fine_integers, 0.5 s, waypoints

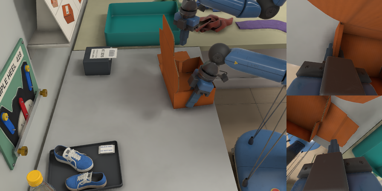R 553 -152 113, 9 3 -100, 83 -56 6, 0. L 528 134 23, 40 10 -91, 24 -97 0, 13. Base. Camera 599 1030 826, 9 -75 -65, -100 -9 -3
55285,-15206,11318,27527,14729,1443,0,52840,13405,2292,-29970,-3617,-6487,1345,0,0,0

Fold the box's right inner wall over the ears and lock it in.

57680,-20324,9170,29764,9683,957,26,52866,13438,1460,-29962,-3647,-6598,986,-3,-11,-1
